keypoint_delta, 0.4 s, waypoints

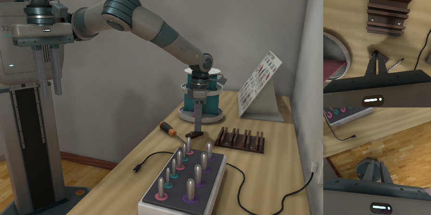R -283 184 671, 0 100 0, -74 0 -67, 22. L 141 424 990, 0 100 0, -10 0 -99, 8. Base. Camera 456, 0 32 95, 100 1 0

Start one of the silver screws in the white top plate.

R500500500500500500500500500 L493338511503501508500501493 B500500500
